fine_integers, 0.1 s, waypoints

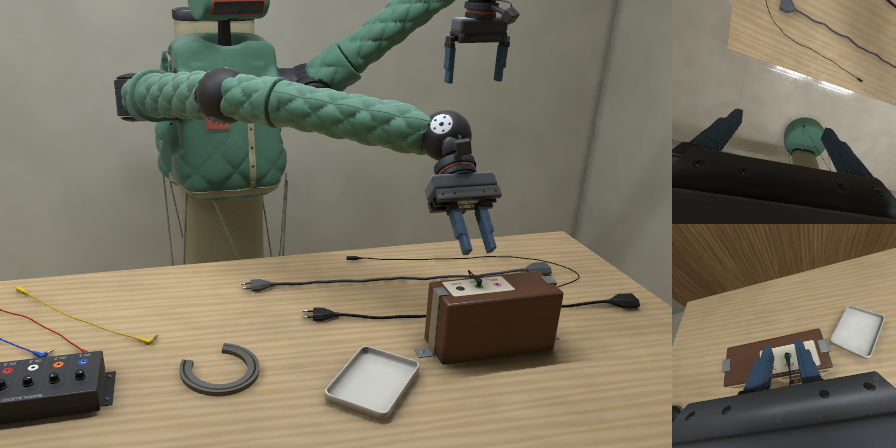R 1138 219 176, 76 -6 -65, -8 -100 0, 30. L 710 436 358, 0 0 -100, 0 -100 0, 110. Camera 1929 -293 594, -87 30 -39, 32 95 2
113814,21882,17599,28168,-1067,13071,3005,70966,43611,35813,31411,-12,-29,11000

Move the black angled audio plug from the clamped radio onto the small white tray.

113916,22145,17262,28129,-1069,13139,3005,70980,43628,35794,31415,-9,-13,11000
